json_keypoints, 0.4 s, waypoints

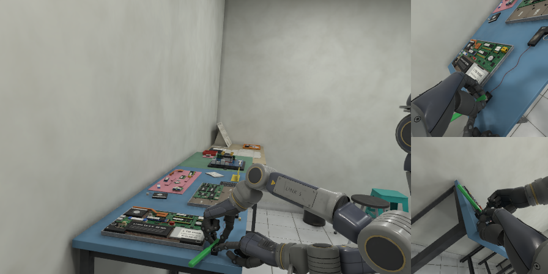R 506 -179 -15, 46 -44 -77, 78 -21 59, 0, tips 32 81 91, 29 110 121, 5 40 64, -10 37 59, -22 37 54. L 567 -215 26, 3 2 -100, -95 32 -2, 7, tips 14 -35 124, 24 -57 126, 4 -57 125, -10 -43 56, -22 -42 51. Base. Camera 487 540 404, 17 -98 -11, -98 -18 7
{"right": {"points": [450.3, -125.9, 77.3, 497.8, -176.6, -21.1, 513.4, -180.8, -9.4], "thumb": [32.0, 81.1, 91.2], "index": [28.7, 110.2, 121.5], "middle": [5.4, 40.2, 64.0], "ring": [-10.1, 37.3, 58.9], "little": [-22.2, 37.5, 54.4]}, "left": {"points": [563.7, -217.6, 146.3, 554.6, -210.4, 26.1, 580.1, -219.0, 26.7], "thumb": [14.5, -35.0, 124.3], "index": [23.7, -56.6, 125.6], "middle": [4.3, -57.3, 125.3], "ring": [-10.1, -43.1, 55.9], "little": [-22.1, -42.1, 50.7]}, "base": [0.0, 0.0, 0.000]}

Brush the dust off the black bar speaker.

{"right": {"points": [451.9, -125.9, 71.9, 498.1, -177.2, -26.8, 513.8, -181.3, -15.2], "thumb": [34.1, 70.5, 101.7], "index": [28.8, 109.7, 121.1], "middle": [5.4, 40.2, 63.9], "ring": [-10.4, 37.9, 59.5], "little": [-21.6, 37.9, 54.2]}, "left": {"points": [563.4, -240.1, 143.4, 557.0, -233.6, 23.3, 576.0, -239.9, 23.6], "thumb": [19.1, -65.4, 111.0], "index": [20.2, -39.3, 117.9], "middle": [4.9, -43.7, 118.2], "ring": [-10.2, -43.3, 55.8], "little": [-21.5, -41.7, 51.0]}, "base": [0.1, 0.0, 0.000]}
